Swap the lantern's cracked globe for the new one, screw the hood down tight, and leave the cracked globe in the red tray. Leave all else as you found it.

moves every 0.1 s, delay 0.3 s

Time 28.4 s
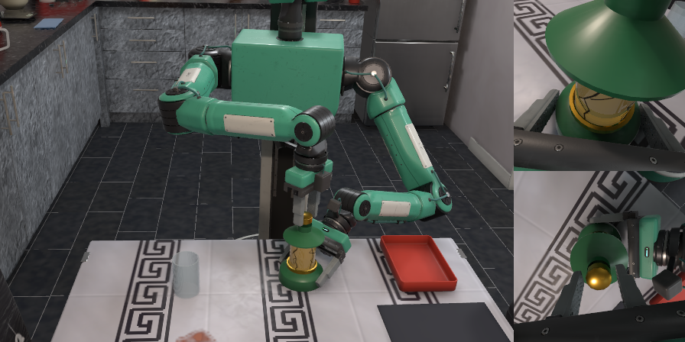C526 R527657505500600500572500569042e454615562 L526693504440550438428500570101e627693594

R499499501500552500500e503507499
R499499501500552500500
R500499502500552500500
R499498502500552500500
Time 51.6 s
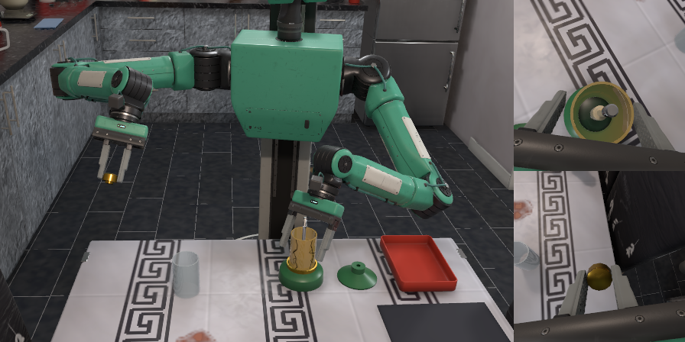C526 R420639513484579441403477496030e372615616 L526679503467582453417500556083e616675569

hold
L501499501499500500494
L501493501
L501483501500500500500
L500468501
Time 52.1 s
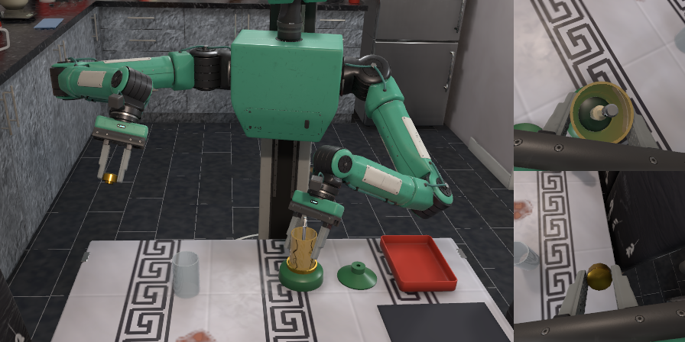C526 R420639513484579441403477496030e372615616 L526679503468582453417500557058e616675569

L500455501
L501447501
L502445502
L511448503e495476485
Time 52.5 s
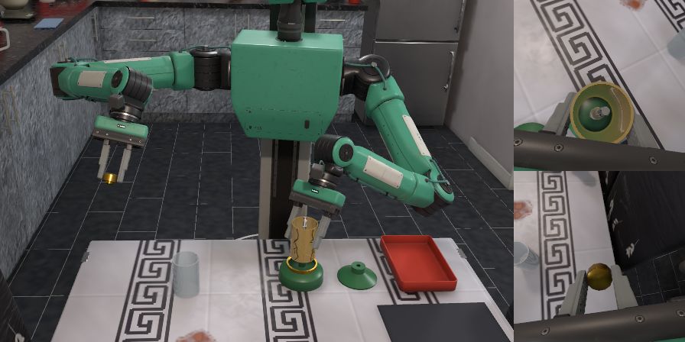C526 R420639513484579441403477496030e372615616 L526669503468582453418500557058e615672566

L526456505500498500500e514474492
L540471508500496500500e534476502
L550487510500495500500
L554499510500495500500
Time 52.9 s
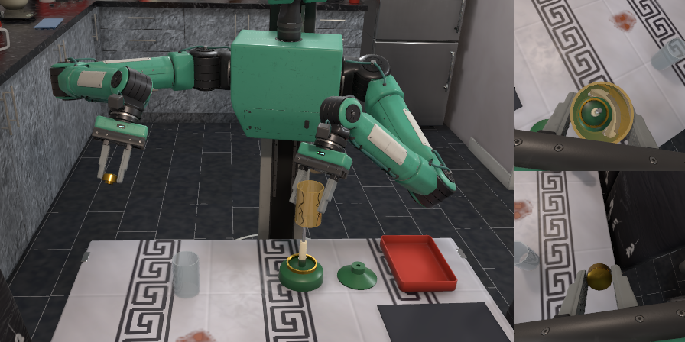C526 R420639513484579441403477496030e372615616 L528647503468582453417500556058e612661558

L555503510500495500500
L555505510500495500500
L554507510500495500500
L553512509500495500500
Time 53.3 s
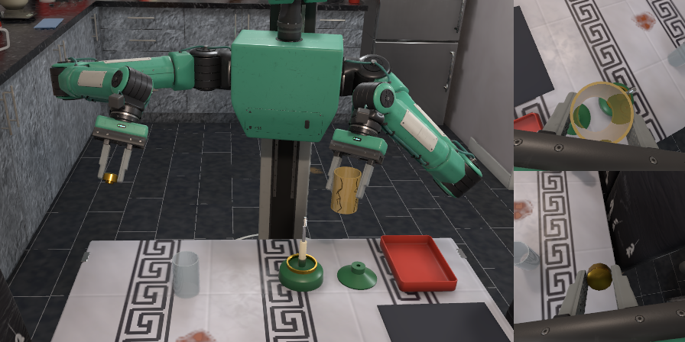C526 R420639513484579441403477496030e372615616 L550642506471582450413500550058e629655563

L551518509501495500500
L547526509501494500500
L541534507500494499500e529508542
L534540506500494499500
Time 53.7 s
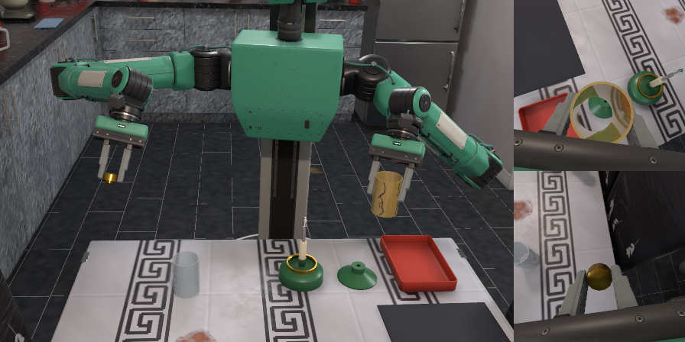C526 R420639513484579441403477496030e372615616 L573647510475582448410500543058e648656577

L527544505500494500500
L520540504500495500500
L512531503
L506518502500498500500
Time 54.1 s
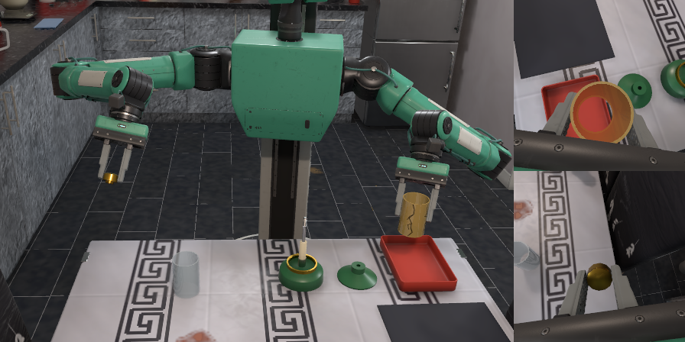C526 R420639513484579441403477496030e372615616 L590663512480582446406500535058e662658595

L502507501
hold
hold
hold
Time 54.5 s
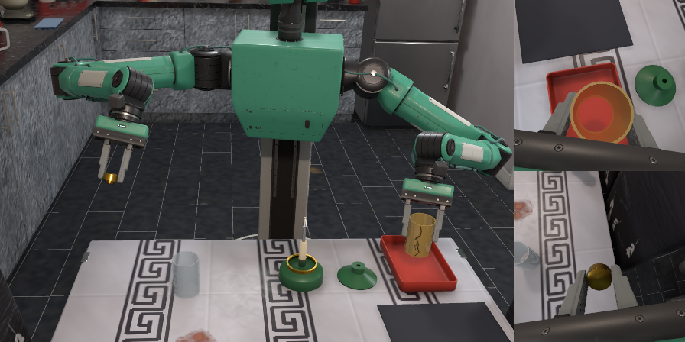C526 R420639513484579441403477496030e372615616 L595674513482582446405500531058e667660604

hold
hold
L499498501
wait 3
L500508501
L500517501
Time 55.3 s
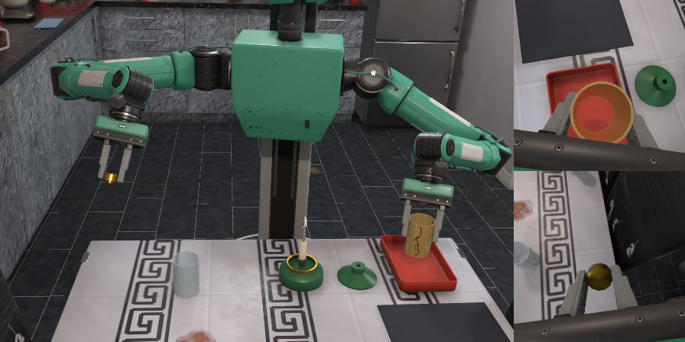C526 R420639513484579441403477496030e372615616 L594674513482582446405500531058e666660604

L500522501
L500520501499500500500
L500517501
L500512501
